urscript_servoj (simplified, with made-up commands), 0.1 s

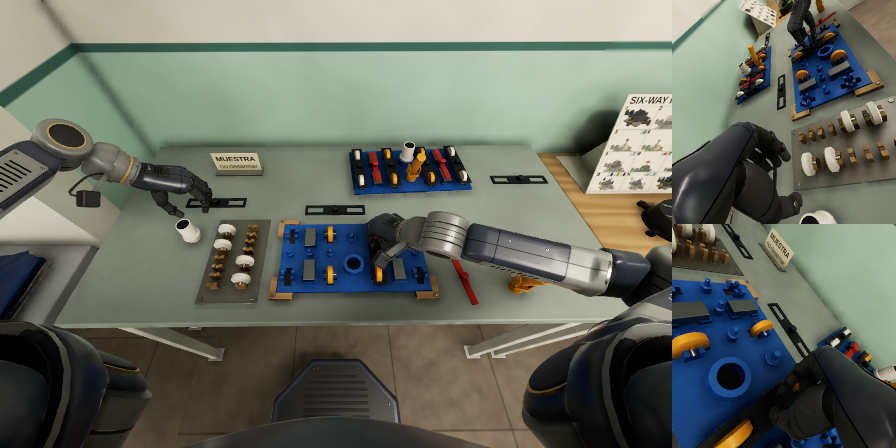R joints 56 71 -110 117 38 -52 46, 422 -103 887, 1 2 -100, 86 51 2, 6, tips 15 31 124, 16 60 126, 6 44 65, -10 42 58, -21 41 53. L joints 72 90 -97 77 127 -69 -73, 476 346 972, 0 0 -100, -36 93 0, 40, tips 15 -19 124, 21 -74 125, 4 -74 125, -13 -75 121, -28 -77 110. Torso joints 596. Base. Head 0 55. Camera 105 1 1446, 57 0 -82, 0 -100 0
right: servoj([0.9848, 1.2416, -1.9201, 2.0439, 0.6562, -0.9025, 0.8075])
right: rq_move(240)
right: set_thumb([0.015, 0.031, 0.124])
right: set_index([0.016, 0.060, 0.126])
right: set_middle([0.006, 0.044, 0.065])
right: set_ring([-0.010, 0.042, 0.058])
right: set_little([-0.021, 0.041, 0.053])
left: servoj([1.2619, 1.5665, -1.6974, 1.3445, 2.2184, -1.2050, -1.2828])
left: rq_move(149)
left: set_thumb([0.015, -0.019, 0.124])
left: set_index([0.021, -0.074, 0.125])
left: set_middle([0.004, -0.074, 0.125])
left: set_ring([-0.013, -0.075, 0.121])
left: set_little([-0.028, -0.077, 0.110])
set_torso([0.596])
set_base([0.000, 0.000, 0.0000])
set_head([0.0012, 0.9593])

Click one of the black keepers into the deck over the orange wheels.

right: servoj([0.9902, 1.2401, -1.9237, 2.0459, 0.6519, -0.8991, 0.8065])
right: rq_move(255)
right: set_thumb([0.015, 0.036, 0.123])
right: set_index([0.016, 0.057, 0.124])
right: set_ring([-0.011, 0.041, 0.058])
right: set_little([-0.021, 0.040, 0.053])
left: servoj([1.2496, 1.5600, -1.6917, 1.3335, 2.2184, -1.2336, -1.3151])
left: set_ring([-0.013, -0.074, 0.121])
set_base([0.000, 0.000, 0.0001])
set_head([0.0000, 0.9584])
